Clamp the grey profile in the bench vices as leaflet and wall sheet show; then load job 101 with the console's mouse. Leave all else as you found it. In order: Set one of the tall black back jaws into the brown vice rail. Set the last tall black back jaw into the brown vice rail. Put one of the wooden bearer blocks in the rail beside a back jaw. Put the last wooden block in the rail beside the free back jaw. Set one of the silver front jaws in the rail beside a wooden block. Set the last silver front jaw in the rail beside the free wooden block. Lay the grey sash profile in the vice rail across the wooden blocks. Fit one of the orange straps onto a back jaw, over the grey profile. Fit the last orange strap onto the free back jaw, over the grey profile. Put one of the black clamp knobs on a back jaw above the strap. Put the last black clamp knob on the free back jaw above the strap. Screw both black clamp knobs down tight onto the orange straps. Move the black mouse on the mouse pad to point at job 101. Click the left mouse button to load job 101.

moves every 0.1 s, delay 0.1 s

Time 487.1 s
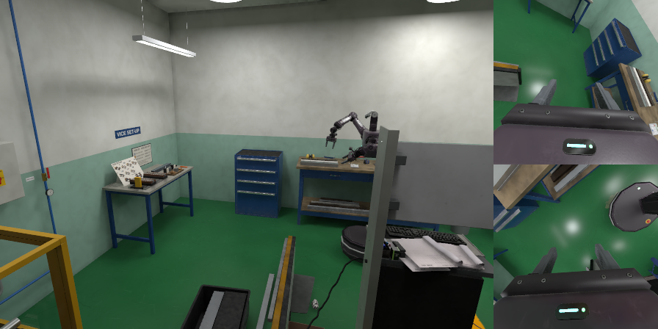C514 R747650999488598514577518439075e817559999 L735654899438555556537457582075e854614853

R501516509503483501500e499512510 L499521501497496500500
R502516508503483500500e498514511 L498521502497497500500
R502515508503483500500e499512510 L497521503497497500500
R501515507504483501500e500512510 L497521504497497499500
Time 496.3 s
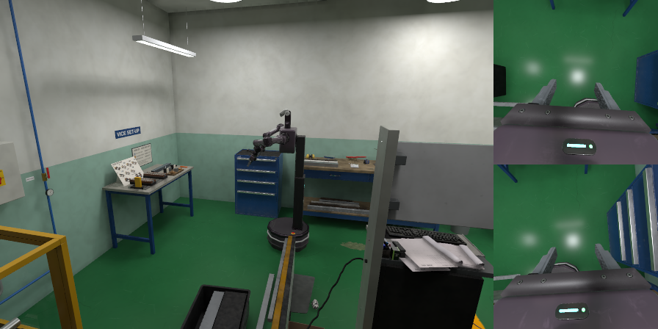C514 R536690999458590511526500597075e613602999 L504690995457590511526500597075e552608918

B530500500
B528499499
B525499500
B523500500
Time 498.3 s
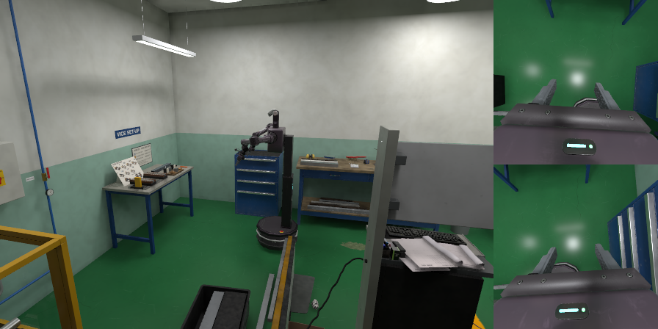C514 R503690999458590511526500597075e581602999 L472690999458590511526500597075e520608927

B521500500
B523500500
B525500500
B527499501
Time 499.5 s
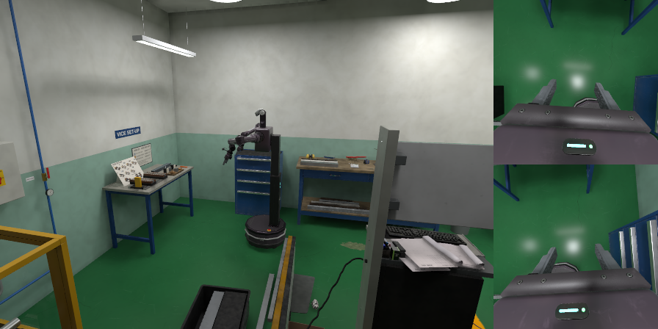C514 R465690999458590511525500597075e542602999 L434690999458590511525500597075e482608937

B545499501
B546499501
B547499500
B549499500
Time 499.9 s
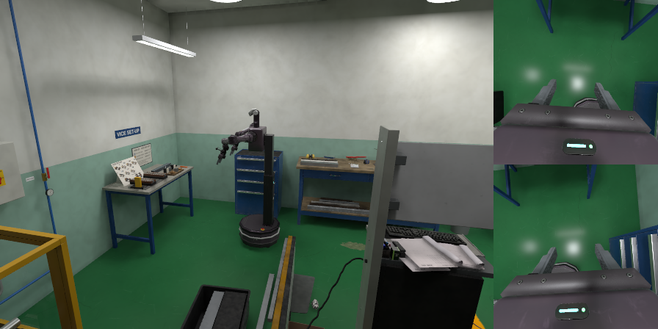C514 R446690999458590511525500597075e523602999 L415690999458590511525500597075e463608942

B550500501
B551500501
B551499501
B552499501
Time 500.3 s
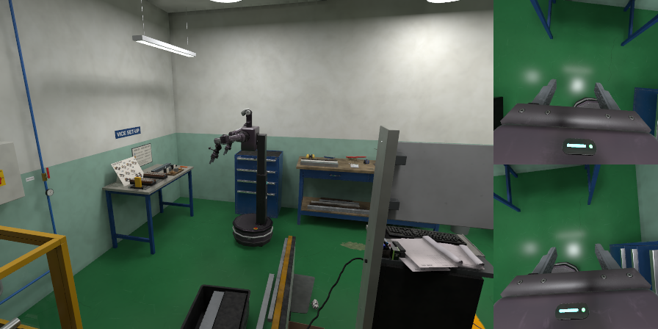C514 R424690999458590511525500597075e501602999 L393690999458590511525500597075e442608947

B553499501
B554499501
B554500501
B554500501
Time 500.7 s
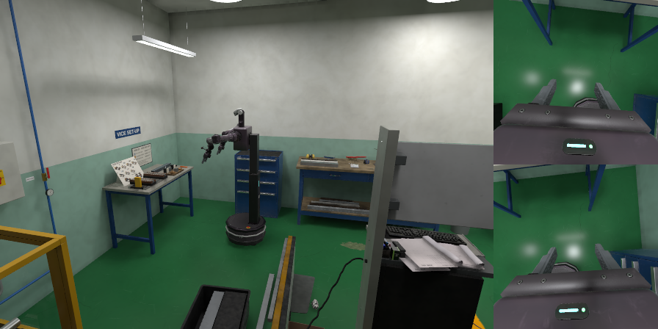C514 R398690999458590510524500597075e471602999 L367690999458590511524500597075e413608955

B555499500
B555499501
B555500501
B554499501
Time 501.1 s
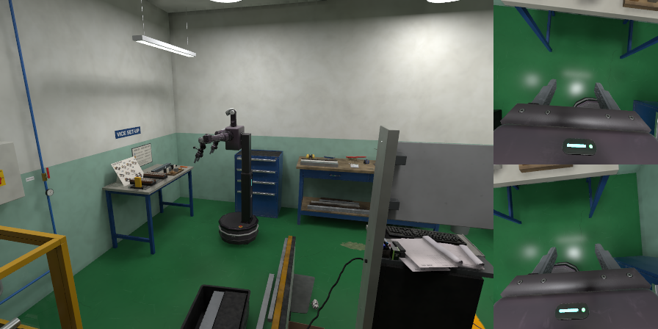C514 R373690999458590510524500597075e447602999 L344690999458590510524500597075e390608961

B554499500
B553499501
B552500501
B552500501
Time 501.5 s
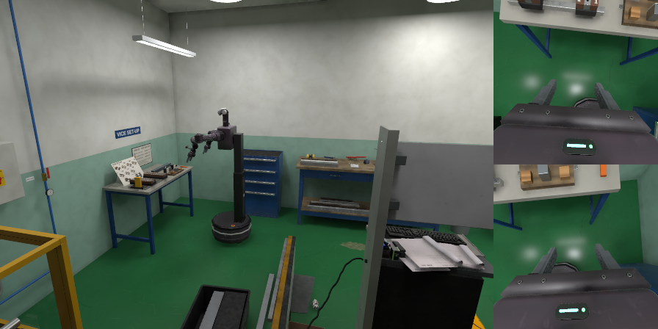C514 R350690999458590510524500597075e424602999 L320690999458590510524500597075e367608966

B552499500
B551499501
B550499501
B548499501
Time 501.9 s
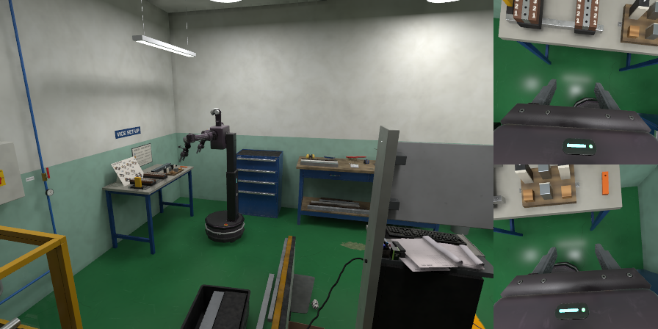C514 R330690999458590510524500597075e407602999 L301690999458590510524500597075e350608970

B547499501
B545500500
B544500500
B542500501
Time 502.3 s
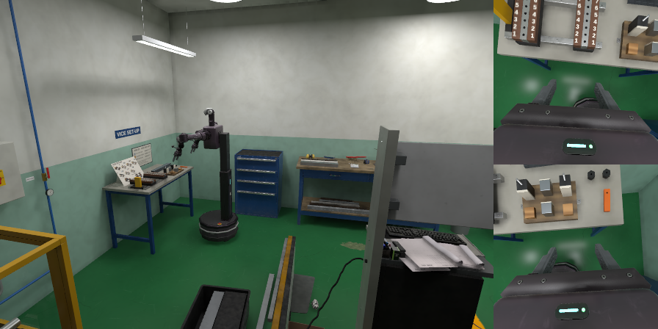C514 R309690999458590510524500597075e386602999 L280690999458590510524500597075e330608976

B541499501
B539499500
B538499500
B535500501
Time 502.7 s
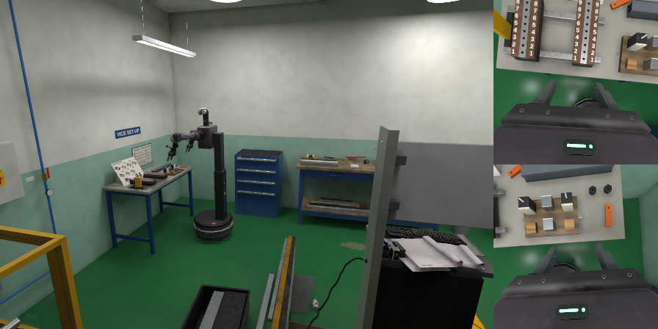C514 R291690999458590510523500597075e367602999 L262690999458590510523500597075e312608980

B533500501
B531500500
B529500500
B527500501
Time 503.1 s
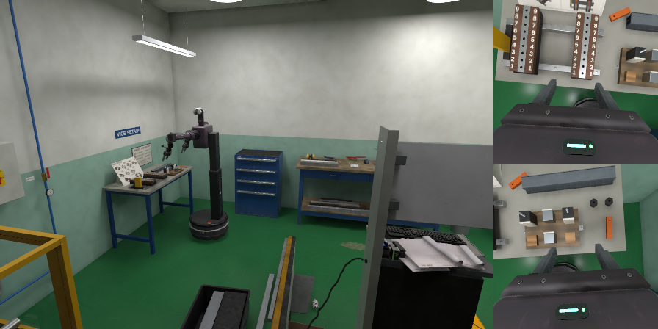C514 R276690999458590510523500597075e353602999 L247690999458590510523500597075e297608983

B525499501
B522499500
B520500500
B517500500
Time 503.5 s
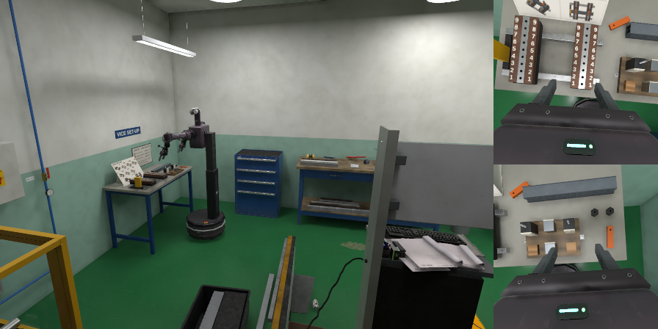C514 R265690999458590510523500597075e341602999 L236690999458590510523500597075e287608986

B515500500
B512500500
B510500500
B507500500
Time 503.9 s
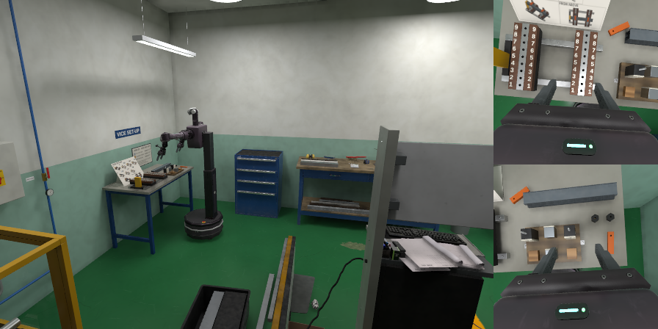C514 R258690999458590510523500597075e335602999 L230690999458590510523500597075e280608987

B505500500
hold
hold
hold
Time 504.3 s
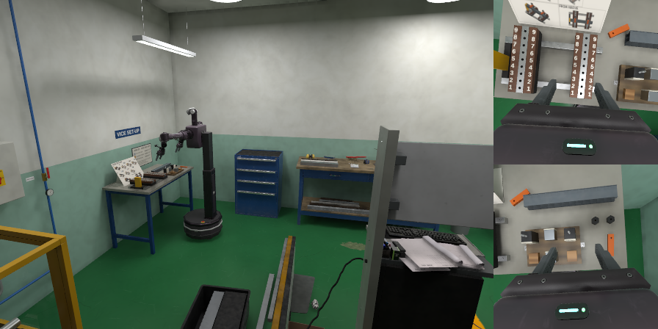C514 R256690999458590510523500597075e333602999 L228690999458590510523500597075e278608988

hold
hold
hold
hold
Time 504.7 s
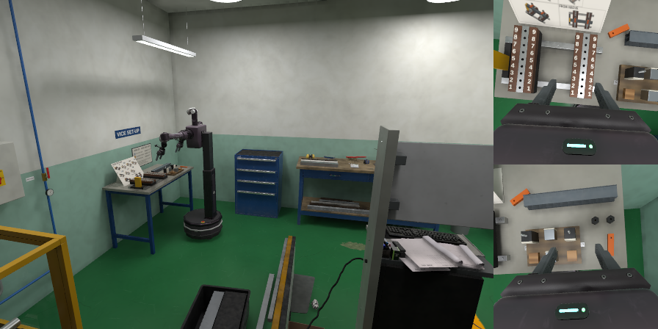C514 R256690999457590510523500597075e332602999 L228690999457590510523500597075e278608988

hold
R498507499 L501502514
R493515499500500501500 L500504530500500501500
R489522499e483510497 L498507542
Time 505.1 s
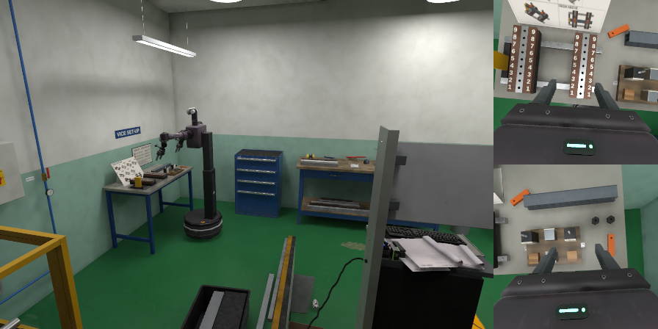C514 R256691999457590510523500597075e331602999 L228690999457590510523500597075e275608990

R487527499501501502500e482514496 L498510548500500502500
R486530499 L499513550501501502500
R486529498500500502500 L501514549501501502500
R487529496500500503500 L501517546e473509551
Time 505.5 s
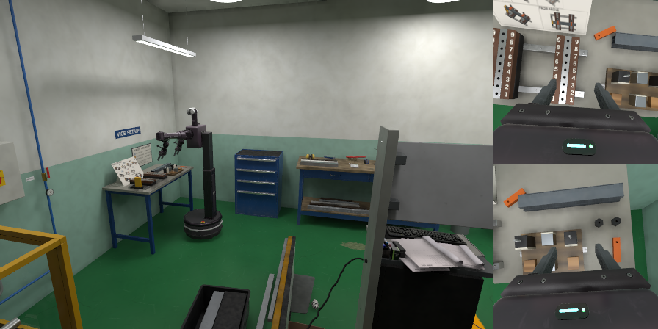C514 R249703999456589511524500597075e323607999 L226695999456589511524500597075e258609999

R487529496 L501520545e479511551
R486529497501500502500 L500523544501500501500e486516548
R486529497501500502500e481518490 L499526543501501502500e491519545
R488526497500501502500e488522492 L499529539e495520543
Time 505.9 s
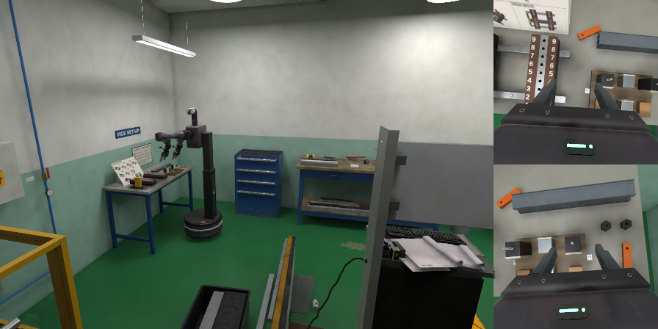C514 R243717999454588512524500597075e315613999 L226705999454588511524500597075e249615999

R490522497500501502500 L500531538
R493519497 L500532537501500502500
R496517498 L500532534
R498513498 L500529528
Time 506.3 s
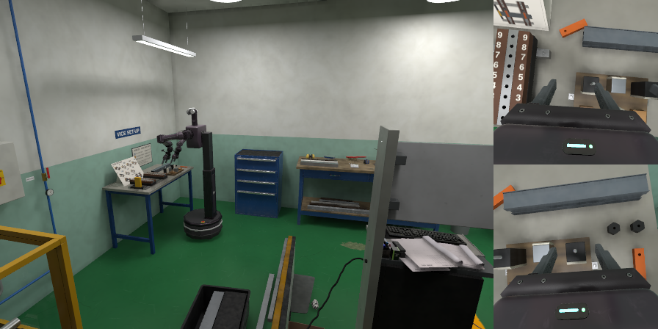C514 R237728999452587513525500597075e310620999 L225719999453587512524500597075e248624999

R500508498 L499525522501501501500
R501504499 L499520512
R501501499 L500514503
R501500498 L501508499
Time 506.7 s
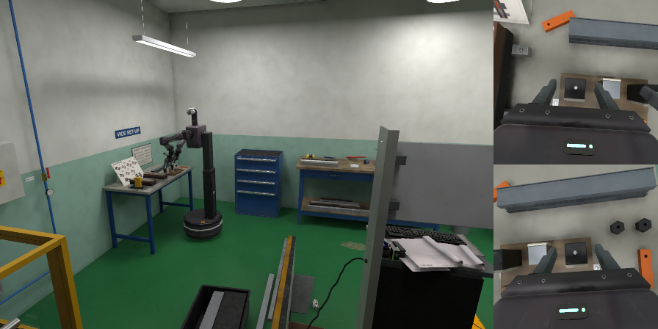C514 R237733999452587512525500597075e308623999 L225731999452587512525500597075e251632999

R501500499 L501503498
R501500499 L500502498
R501501499
L501500499
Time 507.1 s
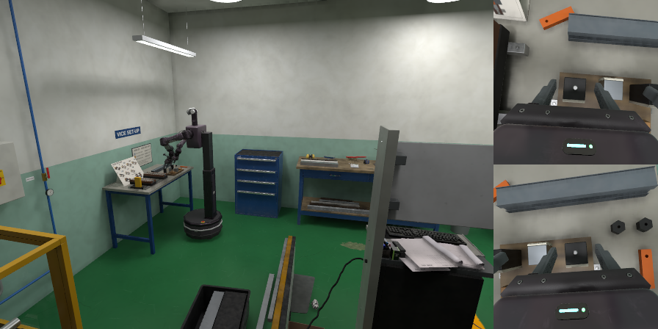C514 R237733999452587512525500597075e308623999 L225733999452587513525500597075e252633999

hold
hold
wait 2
R500498498 L501499498
hold
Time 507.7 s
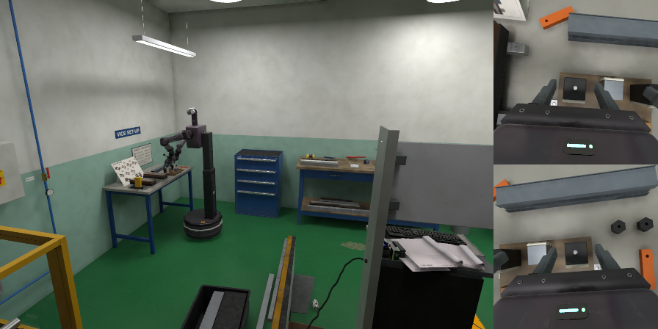C514 R237734999452587512525500597075e308623999 L225734999452587513525500597075e252633999

L500499498
hold
hold
R502509499 L501509499
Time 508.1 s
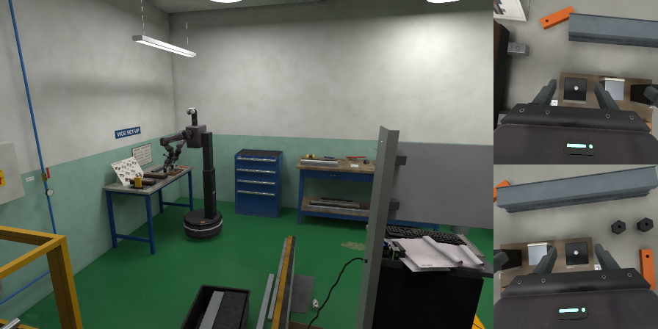C514 R237734999452587512525500597075e308623999 L225734999452587513525500597075e252633999

R502519499 L501518498
R502521499 L501520498
R501517500 L500517499
R502516499 L502516499
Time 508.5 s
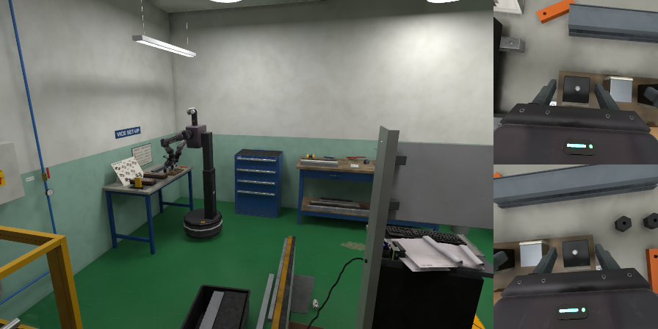C514 R237741999452587512525500597075e306627999 L225741999452587513525500597075e253637999

R501514499 L502514499
R501508499 L502508498
hold
hold
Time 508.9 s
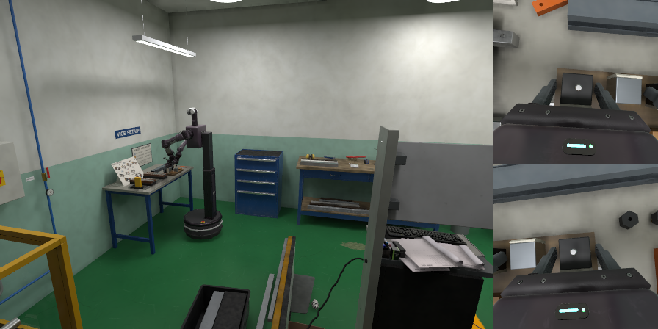C514 R237746999452587512525500597075e305630999 L225746999452587513525500597075e255640999

R501498499500500500460 L500499499500500500460
R501498499500500500460 L500499499500500500460
R501499499500500501460 L501499499500500500460
hold
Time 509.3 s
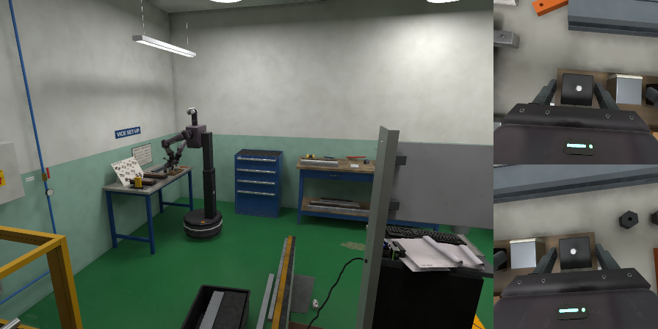C514 R237746999452587512525500597074e305630999 L225746999452587513525500597067e255640999

R501499499500500500460 L501499499500500500460
R500499499501500500460 L501499499500500500460
R500499499501500500490 L501499499500500500490
R500499499500500500490 L501499499500500500490
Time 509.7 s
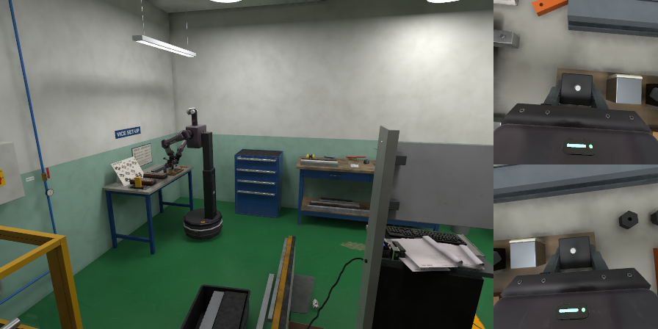C514 R237746999451586513525500597048e305630999 L225746999452587512525500597048e255640999

R500499499500500500490 L501499499500500500490
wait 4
L501485499
R501497499 L501471499e493484496
R501484499 L500463498
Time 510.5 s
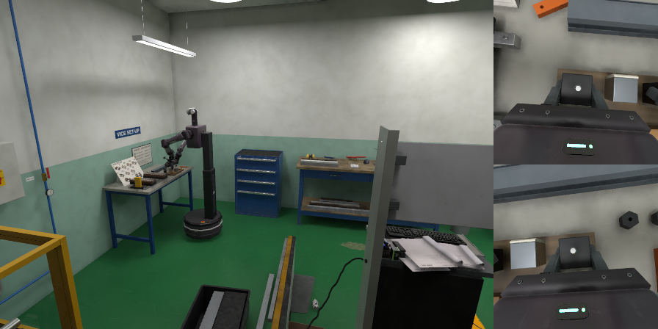C514 R237746999451587512525500597048e305630999 L225742999452587513525500597048e254639999

R501469498 L501460498
R500461496 L501458498
R499460492 L501459497
R497457485 L499462492
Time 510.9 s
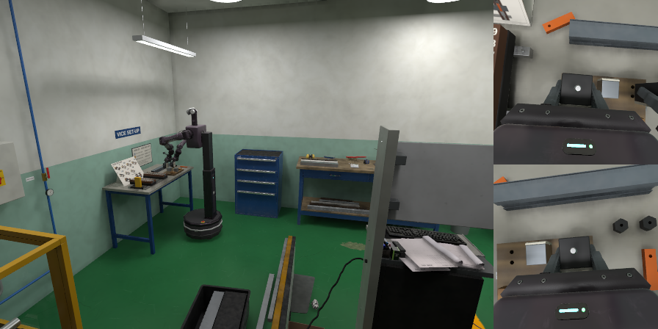C514 R237732999452587512525500597048e308623999 L225723999452587512525500597048e250628999

R494456478500501500500 L498465485
R491457472500502500500 L496470472500501501500
R490459466500503500500 L495476461500502500500e496482461
R490461462 L494484454501502500500e500482455
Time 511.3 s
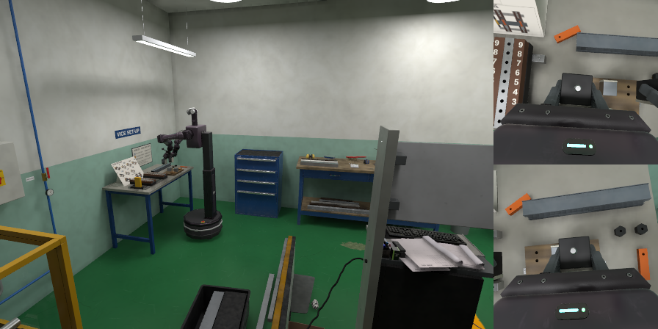C514 R234716999452587513527500596048e306619999 L224712999452587513526500596048e248623999

R489461461501502500500 L494491450500502500500
R489464460500503500500 L493495450500502500500
R488467458500503501500 L491495451500502500500
R488473456500503501500e468489460 L488496452500503500500
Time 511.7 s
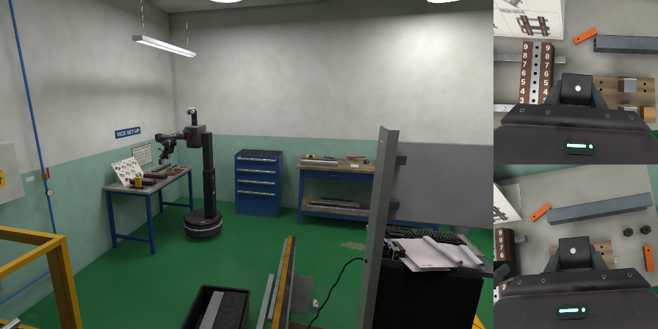C514 R228700999453587515531500595048e293616999 L220709999453587515529500596048e250616999

R487479453500503500500e466479452 L485497452
R486488451500503500500e468475444 L483498453500502501500
R486496450500503501500e474478440 L480499455500503501500
R487505452500502500500e481494444 L477501457
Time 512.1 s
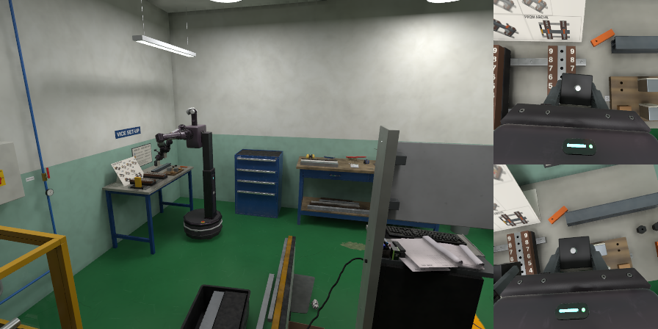C514 R221694999453587518535500594048e279607999 L212708999453587517533500594048e258613999

R487511456500502500500e486509448 L474501460500502500500
R490518465500503501500 L473502463500503500500
R493522474 L472502464
R497525484 L473503465500502501500
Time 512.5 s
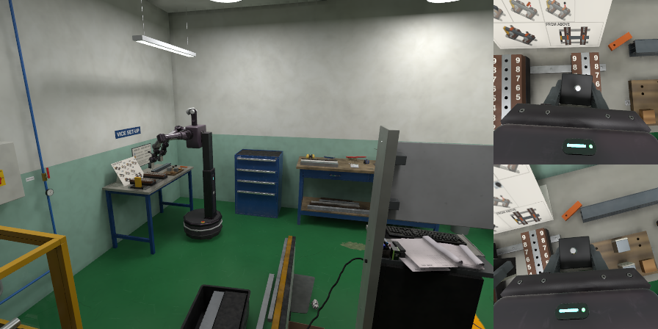C514 R215701999454586520539499592048e273609999 L200710999454587519537499593048e267612998

R499525491499500500500 L475504468500503501500e502499498
R501525497 L482507475
R502522500 L488507485
R502513501 L496505493
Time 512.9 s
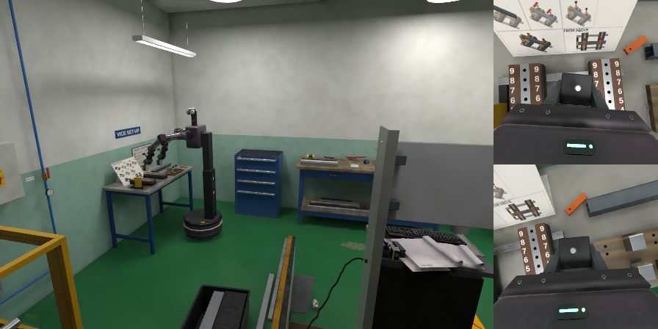C514 R214713999454587520539500592048e273617999 L189714999454586520540499592048e269612996

hold
L503497500
hold
hold
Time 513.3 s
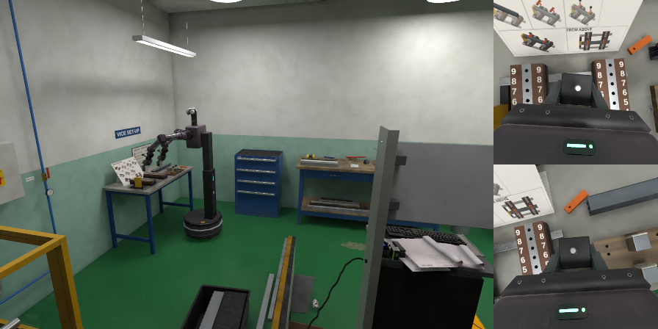C514 R214715999454587519539500592048e273619999 L188715999454586520539500592048e269613996

hold
R502498502 L502497502
R503498503 L502497504
hold
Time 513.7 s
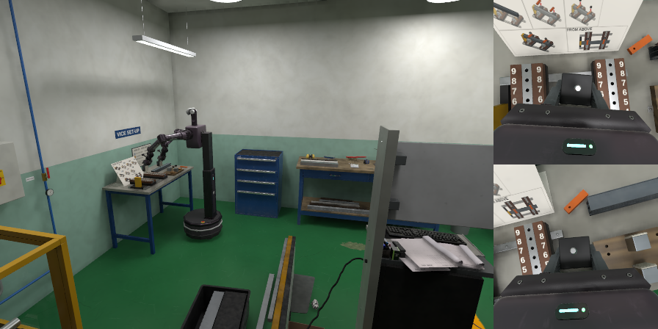C514 R214715999454587519539500592048e273619999 L188715999454586520539500592048e269613996

hold
hold
hold
B502501502
B509508514
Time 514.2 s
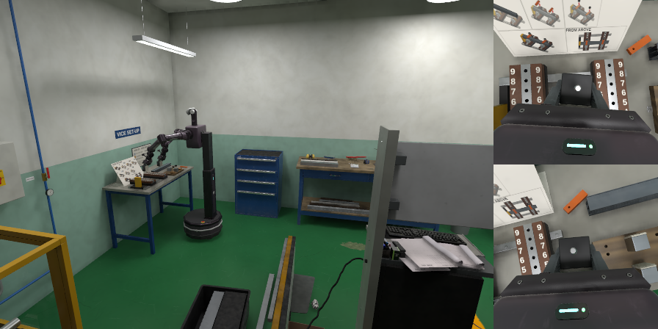C514 R214715999454587520539500592048e273619999 L188715999454586520539500592048e268613996

B518519530
B525527542
B527528544
B523522537
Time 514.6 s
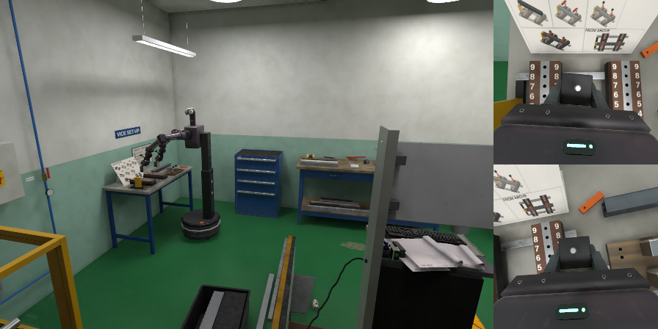C514 R203715999452587514530500595048e255619999 L184715999452586515530500595048e268613980

B512512520
hold
hold
L507491509
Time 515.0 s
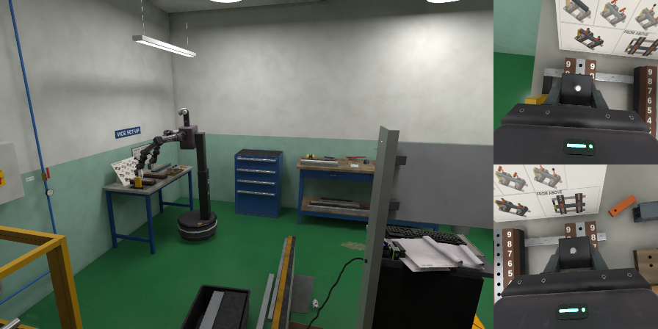C514 R197716999452587513525499597048e248619999 L180717999452587513525499597048e270613973

hold
hold
hold
hold
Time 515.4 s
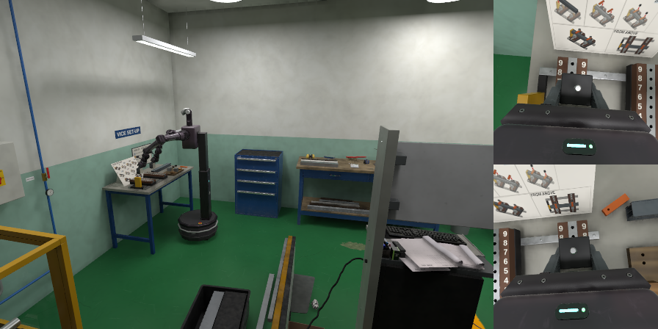C514 R199715999452587512525500597048e250619999 L183715999451586513525500597048e270613975

hold
hold
R504500504 L504499503
R502506501 L502506500
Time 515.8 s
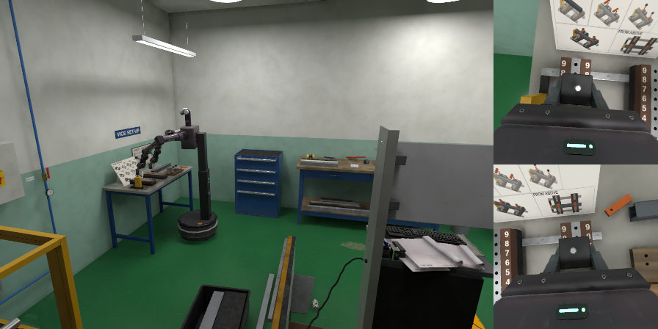C514 R198715999452587512525500597048e249619999 L182715999452586513525500597048e270613974

R501508499 L501509499
R501508500 L501508499
R502507502 L502506501
R503506504 L504505503499500500500
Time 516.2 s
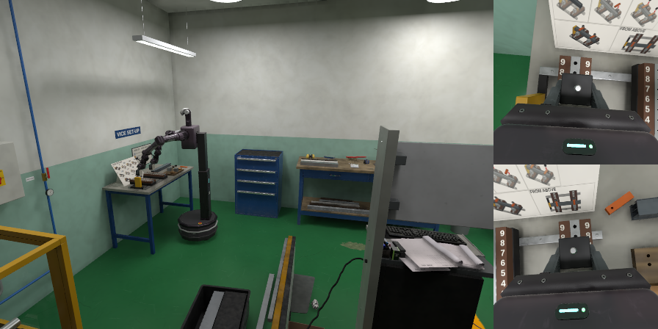C514 R199719999452587513525500597048e250622999 L182719999451586513525500597048e268615975

R503506504 L503505503
R502506503500500501500 L502505502
hold
R502499500 L502499500
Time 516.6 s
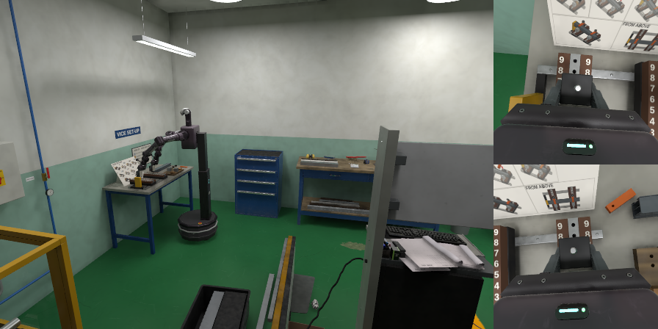C514 R199723999451586512525500597048e250624999 L182723999452587512525500597048e267617976

hold
hold
hold
hold
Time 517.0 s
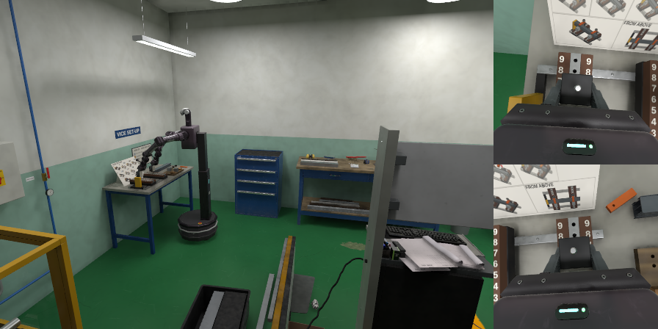C514 R199724999451586513525500597048e250624999 L182723999452587512525500597048e267617976

L502497501
L503497500
hold
hold
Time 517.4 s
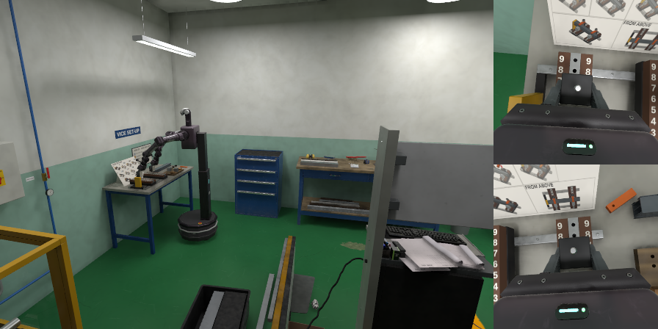C514 R199724999451586513525500597048e250624999 L183723999452587512525500597048e267617976

hold
hold
L501497501
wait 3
R502499501 L502498501
